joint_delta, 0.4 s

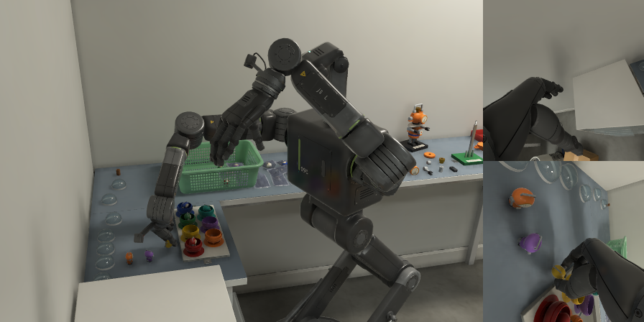R joints 97 21 -122 74 -86 100 -62, 470 -228 32, -49 4 -87, 18 -97 -14, 5, tips 15 33 124, 16 62 126, 6 44 67, -10 41 59, -22 40 53. L joints 129 37 -73 81 86 -106 44, 484 199 516, 0 0 -100, -100 0 0, 96, tips 15 12 123, 21 -106 124, 4 -106 125, -13 -107 122, -28 -104 102. Torso joints 272. Base. Camera 1013 1034 952, -49 -76 -42, -84 54 0

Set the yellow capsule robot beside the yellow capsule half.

R543626511684395354517495t501505499i501495499m500500501r500500500l500500500 L500500500500500500500500 B500500500
